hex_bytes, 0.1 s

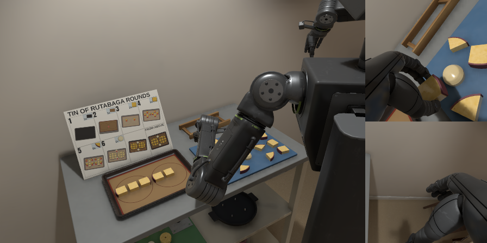R 493 352 1071, 0 100 0, 21 0 98, 81, tips 13 -10 103, 18 89 104, 3 90 105, -11 90 102, -24 88 86. L 57 703 946, 0 100 0, 21 0 -98, 31, tips 13 -18 104, 20 -62 105, 6 -62 105, -9 -35 47, -18 -35 42. Base. Camera 781, -3 51 86, 100 6 0

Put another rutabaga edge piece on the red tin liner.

8008008008008008000008008008008008008008008008008008008008008008006F283083280880E765CCA800800800800800800800800800800800800800800800800800800
